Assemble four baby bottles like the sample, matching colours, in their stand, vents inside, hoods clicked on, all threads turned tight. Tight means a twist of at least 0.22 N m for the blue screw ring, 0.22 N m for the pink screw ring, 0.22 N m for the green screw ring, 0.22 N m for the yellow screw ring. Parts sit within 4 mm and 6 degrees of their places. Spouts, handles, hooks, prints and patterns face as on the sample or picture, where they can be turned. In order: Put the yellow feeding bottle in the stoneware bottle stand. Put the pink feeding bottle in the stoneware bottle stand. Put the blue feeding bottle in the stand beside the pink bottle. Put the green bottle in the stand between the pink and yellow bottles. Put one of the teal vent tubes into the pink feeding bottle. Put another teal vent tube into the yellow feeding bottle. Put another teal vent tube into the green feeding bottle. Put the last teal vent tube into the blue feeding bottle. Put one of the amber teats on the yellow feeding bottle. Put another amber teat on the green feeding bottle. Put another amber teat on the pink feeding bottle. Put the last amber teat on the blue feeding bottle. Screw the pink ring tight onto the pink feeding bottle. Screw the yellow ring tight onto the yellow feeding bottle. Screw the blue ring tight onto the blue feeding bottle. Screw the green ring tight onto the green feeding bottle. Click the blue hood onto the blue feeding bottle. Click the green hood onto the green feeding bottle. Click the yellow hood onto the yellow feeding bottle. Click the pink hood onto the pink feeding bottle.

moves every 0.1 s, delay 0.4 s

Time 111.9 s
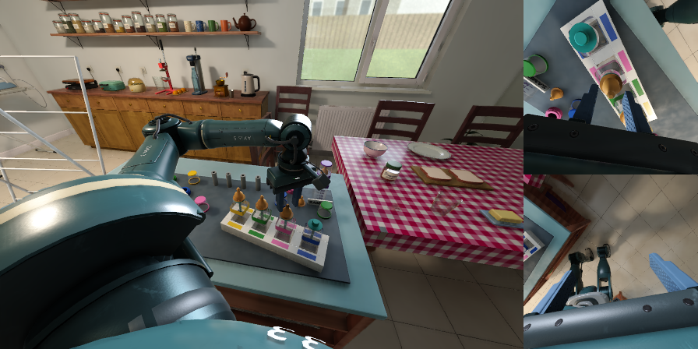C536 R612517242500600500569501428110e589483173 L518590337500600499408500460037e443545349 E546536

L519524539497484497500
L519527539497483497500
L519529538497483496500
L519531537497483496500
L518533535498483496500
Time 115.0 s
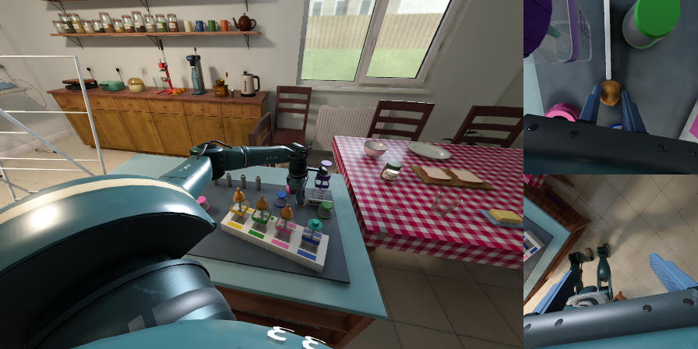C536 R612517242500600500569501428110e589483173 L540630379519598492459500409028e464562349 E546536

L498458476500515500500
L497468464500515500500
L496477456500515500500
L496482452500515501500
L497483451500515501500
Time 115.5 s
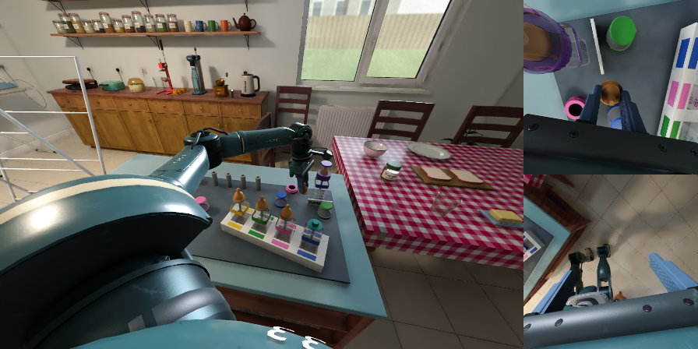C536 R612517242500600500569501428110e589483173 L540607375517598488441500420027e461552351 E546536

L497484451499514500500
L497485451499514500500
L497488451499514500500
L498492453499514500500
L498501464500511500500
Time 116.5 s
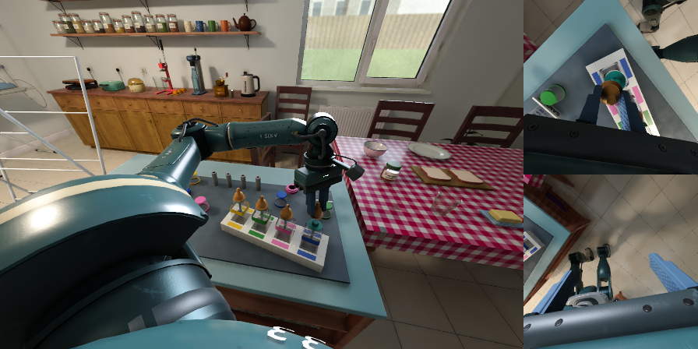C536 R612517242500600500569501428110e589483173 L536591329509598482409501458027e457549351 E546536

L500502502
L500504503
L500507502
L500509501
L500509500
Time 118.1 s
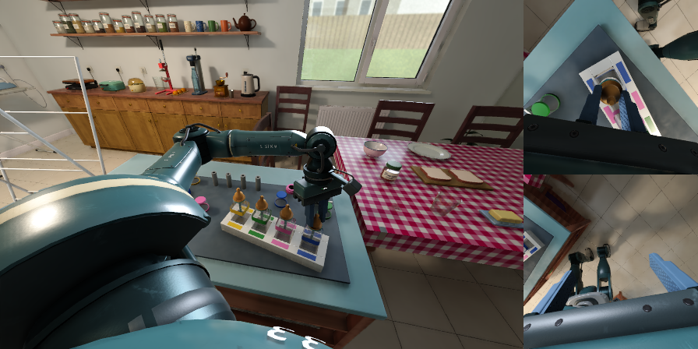C536 R612517242500600500569501428110e589483173 L536598327508598481408500462028e457551351 E546536

L499474506501500501500
L499477516502499501500
L499488531502499501500e498491500
Re500500500 L497502545503499501500e496495500
L497512552503499502529e497500500
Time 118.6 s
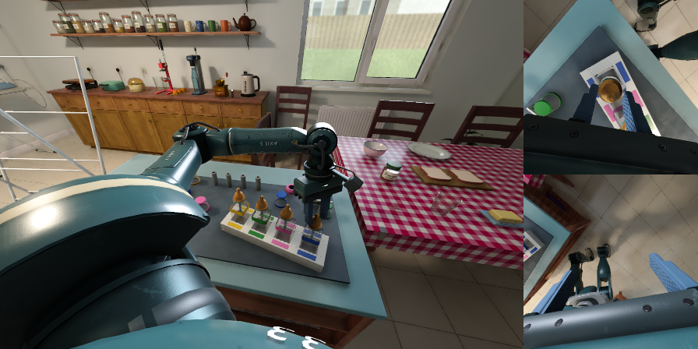C536 R612517242500600500569501428110e589483173 L536592327508598481408500462037e458549351 E546536

L497515554504499502500e500503500
L498515555504499501500
L497516555504499501500
L497517554504499502500
L498518554504498502500
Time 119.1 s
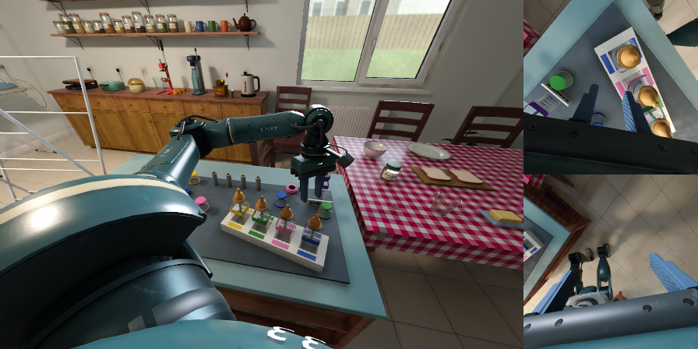C536 R612517242500600500569501428110e590484173 L535590345506599485408500460039e457547351 E546536

L498521552504499501500
L498525551504499501500
L498532546504499502500
L499539540504499502500
L499541530504499501500
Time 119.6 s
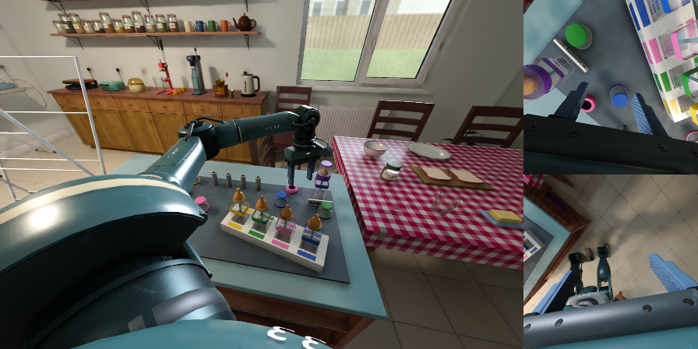C536 R612517242500600501569501428110e589483173 L533600378503600492409500458066e464549351 E546536

L500538518504499501500
L501527509
L501513503
hold
hold
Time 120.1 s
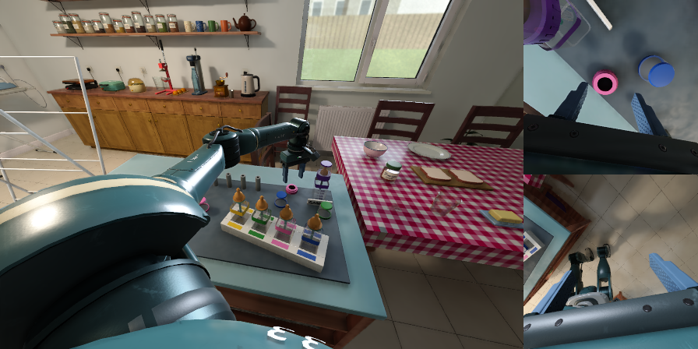C536 R612517242500600500569501428110e589483173 L532616397501600497410499456066e475554349 E546536

hold
L502513499
L502524499501500500500
L502521499
L501510500
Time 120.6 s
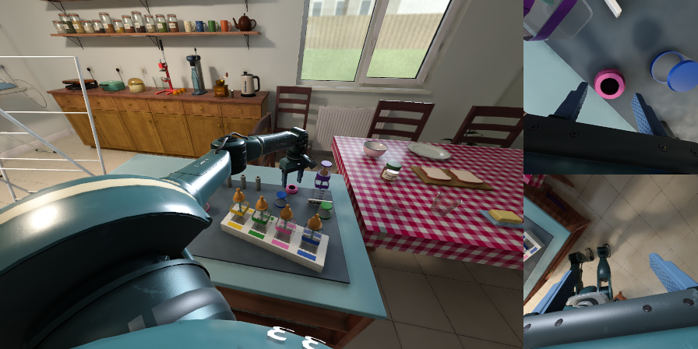C536 R612517242500600501569501428110e589483173 L532623400500600500410500456066e478557348 E546536

hold
hold
L500500500500500500480
hold
hold
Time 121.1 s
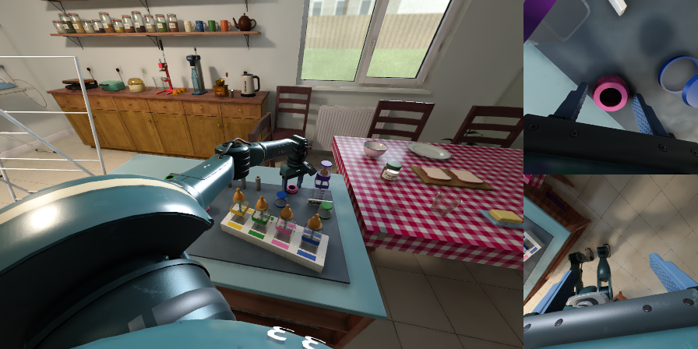C536 R612517242500600500569501428110e589483173 L533631399500600500410500456066e481560347 E546536

hold
hold
hold
L500487499500499500496
L499473497500498500500
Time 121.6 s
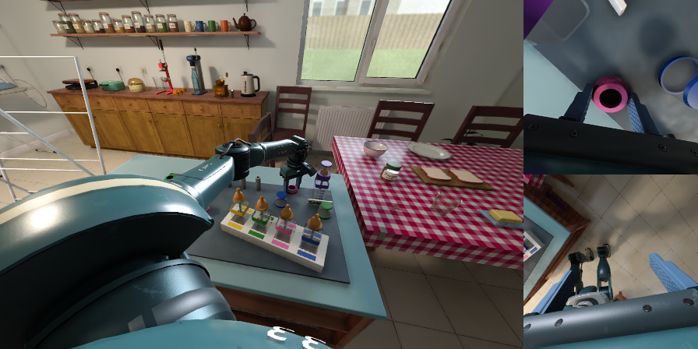C536 R612517242500600500569501428110e589483173 L533631399500600500410500456050e481560347 E546536

L497462488500497500500
L494459478500496500500
L492462468500495500500
L490467461499495500500
L490471457499495500500
L490472456499495500500
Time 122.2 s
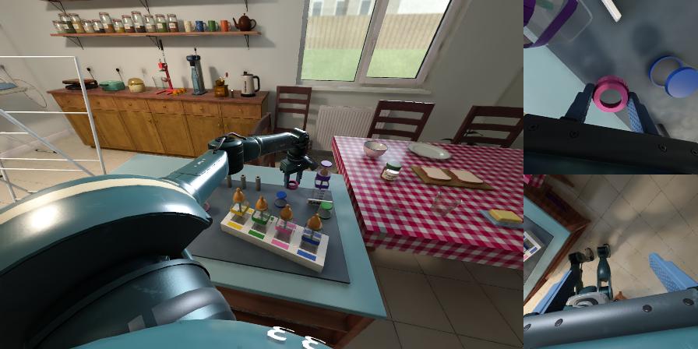C536 R612517242500600500569501428110e589483173 L532622397500600501411500454050e475556349 E546536

L490472456499495500500
L490472456499495500500
L490473456499495501500e482489498
L490473456499495501500
L490474455499495500500
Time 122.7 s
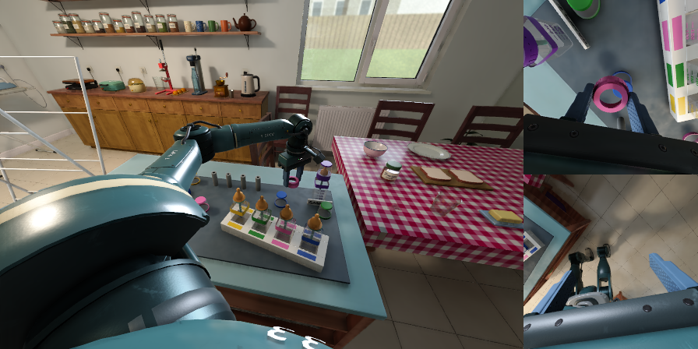C536 R612517242500600500569501428110e589483173 L527602375501600501416501445050e454549350 E546536

L490477455499495500500
L490482456499496500500
L491490460499496500500
L494505471499497500500
L497518483499498500500
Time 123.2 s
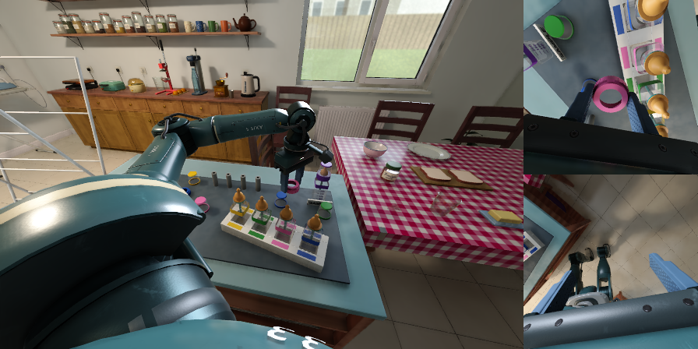C536 R612518242500600500569501428110e589484173 L521588351501600501422501437050e446545349 E546536

L499526493
L500527498
L500518500
hold
hold
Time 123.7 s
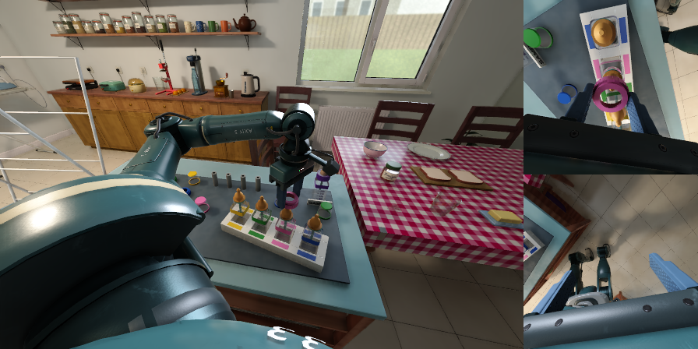C536 R612518242500600500569501428110e590484173 L518588336500600500425501433050e444545349 E546536

hold
hold
L500503501
L499507502
L499508502
L500507501
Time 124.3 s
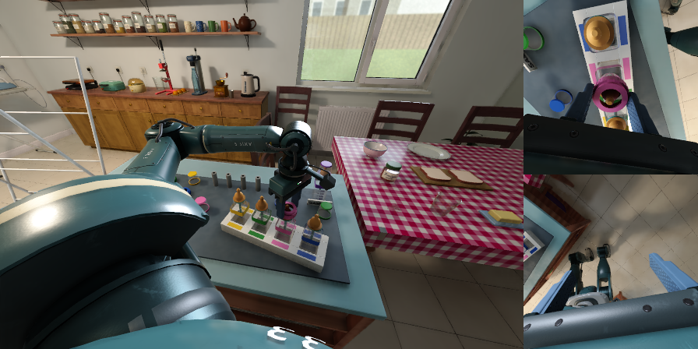C536 R612518242500600500569501428110e589484173 L518595336501600500426500433050e443548349 E546536

L500507500
L500508499
L500507500
L500505500
L500503500
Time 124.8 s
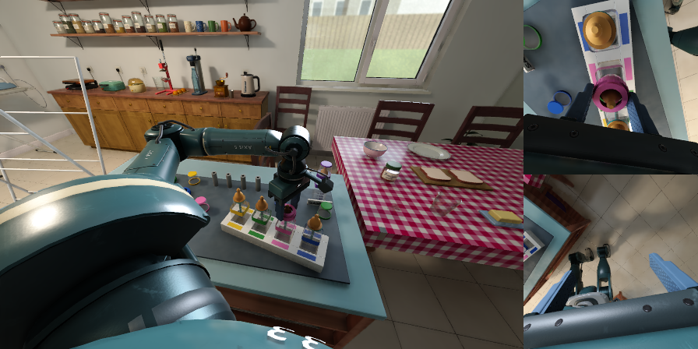C536 R612518242500600500569501428110e590484173 L518599336501600500426500433050e443548348 E546536

hold
hold
L500502500500521501500e500496501
L500502500500543501500
L500502500500552501500
L499502500500553500500
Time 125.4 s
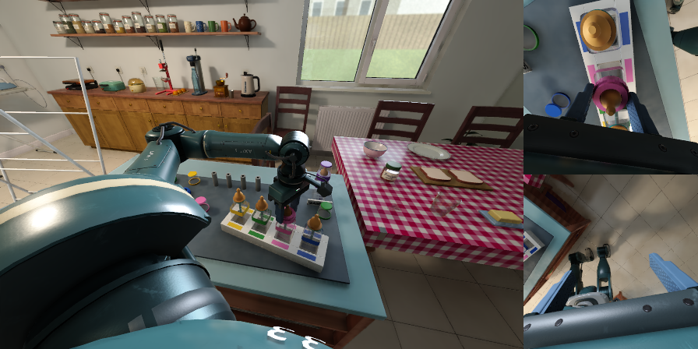C536 R612518242500600501569501428110e590484173 L518601336500600500426500433050e443549348 E546536

L499502500500553500500
L500502500500554501500
L500502500500554501500
L499502500500553501500
L499502500501553501500e501498500
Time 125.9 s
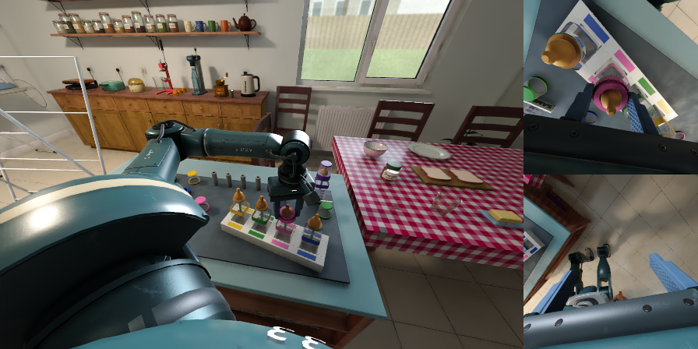C536 R612517242500600501569501428110e589483173 L518601336500600500400500495050e443548349 E546536

L499502500501553501500
L499502500500553501500
L499502500500553501500
L499502500501554501500
L499502500501554501500e500496501
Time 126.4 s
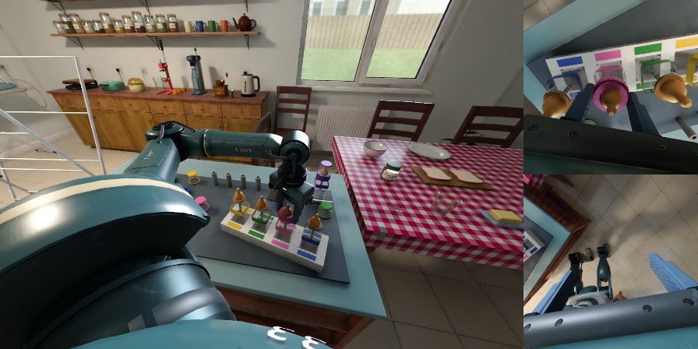C536 R612518242500600501569501428110e590484173 L518601336501600500448500585050e443548349 E546536

L499502501500553501500
L499502501500553501500
L500502500501553501500
L499502500501553501500
L499502501501553501500
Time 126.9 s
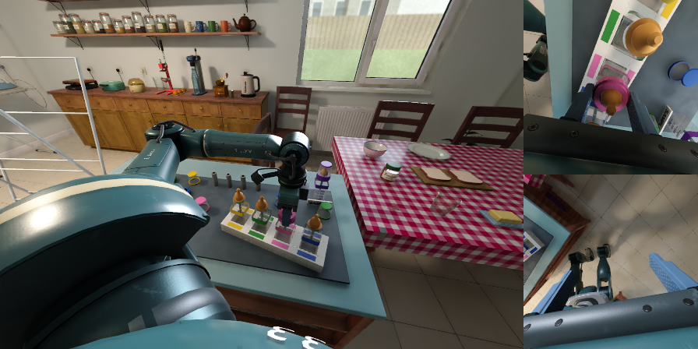C536 R612517242500600501569501428110e589483173 L518601336501600500533500594050e443547349 E546536

L499502501500553501500
L500502500500553501500e502498500
L500502500500553501500
L499502500500553501500
L499502500500553501500
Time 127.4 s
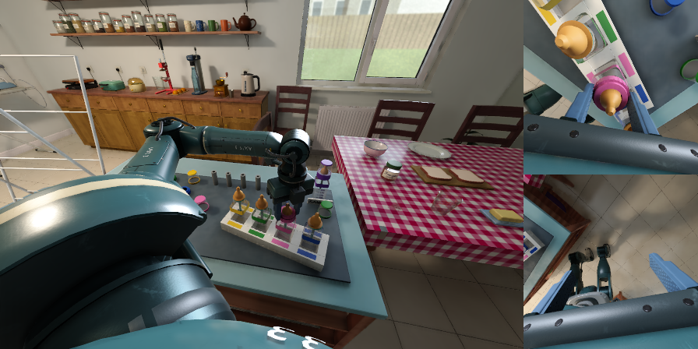C536 R612516242500600501569501428110e589483174 L518600336500600500596499526050e443546349 E546536

L499502500500553501500
L499502500500553501500
L499502500500553501500e501498500
L499502500500549501500
L499502500501531501500
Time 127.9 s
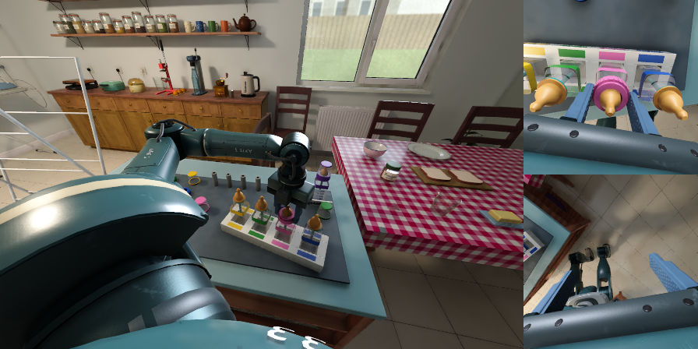C536 R612518242500600501569501428110e590484173 L518602336500600500576500435050e443548349 E546536

L500502500501512501500
hold
hold
L499502501500476500510
L500502501500453500500
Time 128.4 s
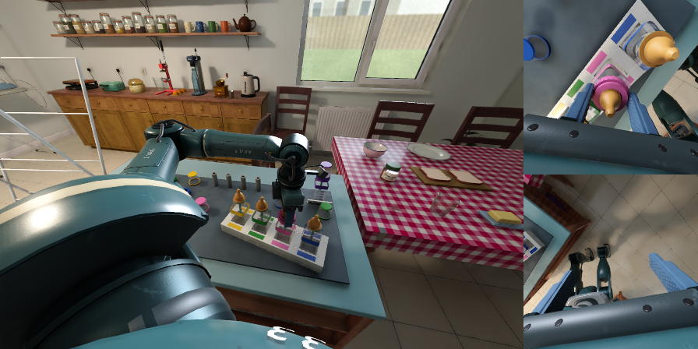C536 R612518242500600500569501428110e590484173 L518602336501600500502500400050e443548349 E546536

L500501501500443500500
L500499500501444499500
L500499500501444499500
L500500500500443500500e501499500
L500500500500443500500
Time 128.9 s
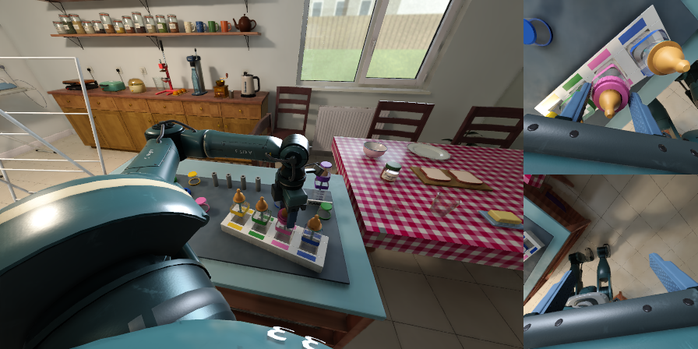C536 R612518242500600500569501428110e590484173 L518603336500600500542500409060e443549348 E546536

L500500500500444499500
L500500500500444499500
L500499500500444499500
L500500500500444499500e500499500
L500500500500443499500
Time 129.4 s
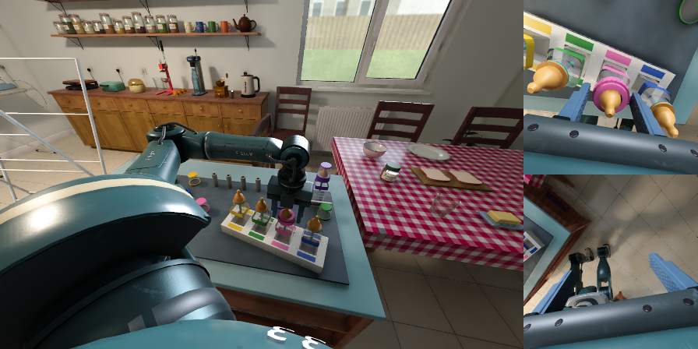C536 R612519242500600501569500428110e590484173 L518604336500600500598500480060e443550348 E546536

L500500500500443500500
L500500500500444500500
L500500500500444499500
L500499500500443499500e500498500
L500500500500443500500
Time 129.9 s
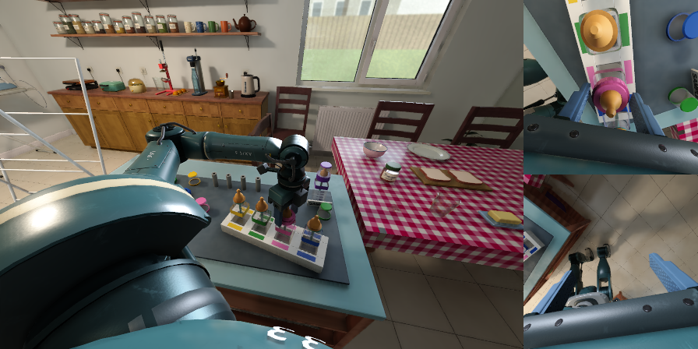C536 R612519242500600500569501428110e590484173 L518603336500600500567499574060e443550348 E546536

L500500500500444500500
L500500499500444499500
L500500500500451499487
L500500500500488500500
L500500500500528501500
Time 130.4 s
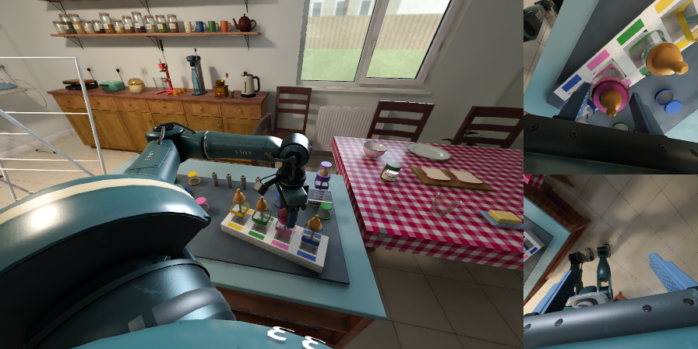C536 R612518242500600500569501428110e590484173 L518602336500600500469500595060e443549348 E546536

L500501500500547501500e500496501
L500501500500551501500
L500501500500551500496
L500501500500551500500
L499501500500552501500
